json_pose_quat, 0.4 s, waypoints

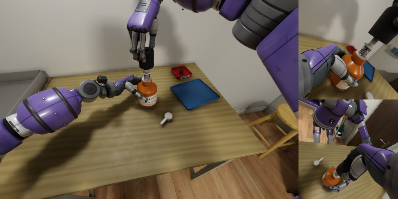R 528 -101 232, 0 0 -100, -71 71 1, 43, tips 15 15 124, 24 73 125, 7 74 125, -10 43 56. L 536 -103 68, -36 -84 -40, -92 40 -1, 79, tips 16 6 125, 22 -87 126, 5 -88 126, -12 -87 122. Base. Head -15 48. Camera 183 -20 411, 64 -17 -74, -26 -97 0
{"right": {"position": [0.528, -0.101, 0.232], "rotation": [0.001, 0.383, -0.924, -0.003], "gripper": 0.043, "thumb": [0.015, 0.015, 0.124], "index": [0.024, 0.073, 0.125], "middle": [0.007, 0.074, 0.125], "ring": [-0.010, 0.043, 0.056]}, "left": {"position": [0.536, -0.103, 0.068], "rotation": [0.455, 0.458, -0.702, 0.302], "gripper": 0.079, "thumb": [0.016, 0.006, 0.125], "index": [0.022, -0.087, 0.126], "middle": [0.005, -0.088, 0.126], "ring": [-0.012, -0.087, 0.122]}, "base": [0.000, 0.000, 0.000], "head": [-0.261, 0.841]}

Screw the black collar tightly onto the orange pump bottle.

{"right": {"position": [0.529, -0.102, 0.223], "rotation": [0.000, 0.384, -0.923, -0.003], "gripper": 0.028, "thumb": [0.016, 0.033, 0.122], "index": [0.023, 0.064, 0.123], "middle": [0.006, 0.064, 0.123]}, "left": {"position": [0.535, -0.103, 0.065], "rotation": [0.457, 0.460, -0.701, 0.298], "gripper": 0.064, "thumb": [0.015, -0.020, 0.128], "index": [0.020, -0.067, 0.125], "middle": [0.004, -0.078, 0.124], "ring": [-0.012, -0.083, 0.122]}}
